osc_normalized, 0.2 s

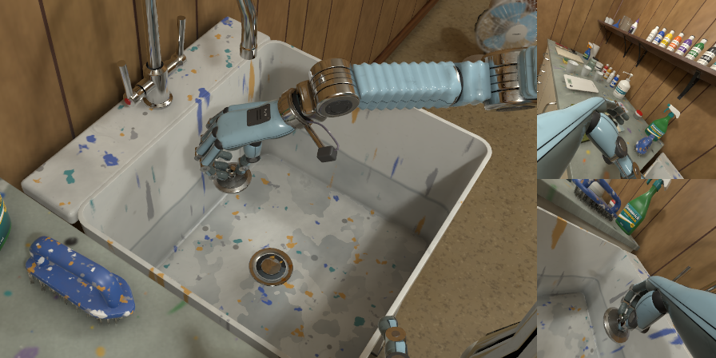R 485 -424 290, -7 -9 -99, 99 -16 -6, 11, tips 16 74 126, 26 102 128, 7 101 128, -11 95 123, -28 97 106. L 479 54 587, 13 -94 -32, -97 -19 15, 108, tips 16 -23 126, 25 -155 127, 7 -155 127, -11 -156 122, -28 -156 103. Camera 611 281 1141, -17 -61 -77, -98 19 6

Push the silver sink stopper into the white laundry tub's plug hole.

[-0.152, -0.058, -0.232, 0.007, -0.006, 0.204, 1.00, 0.009, -0.005, 0.000, 0.000, 0.000, 0.000, -0.002, -0.006, -0.005, 0.000, 0.000, 0.000, 0.000, 0.000, 0.000, 0.000, 0.000, 0.000, 0.000, 0.000, 0.000, -1.00, 0.000, 0.000, 0.000, 0.000, 0.000, 0.000, 0.000, 0.000, 0.000, 0.000, 0.000, 0.000, 0.000, 0.000, 0.000]
